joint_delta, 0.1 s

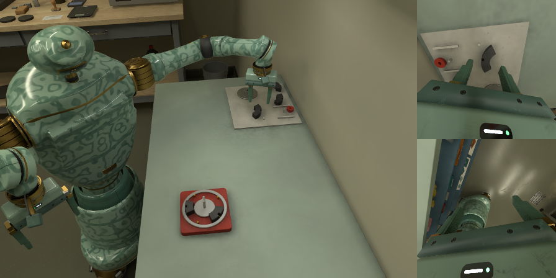R joints 129 62 -90 122 -115 126 -163, 433 -269 131, 0 0 -100, 0 -100 0, 110. L joints 113 84 -82 91 139 -132 -6, 459 546 82, 0 -1 -100, -87 -49 0, 58. Torso joints 180. Base. Camera 992 -273 748, -53 52 -67, 73 68 -4

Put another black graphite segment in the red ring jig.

L494505501501484514480500 B500500500
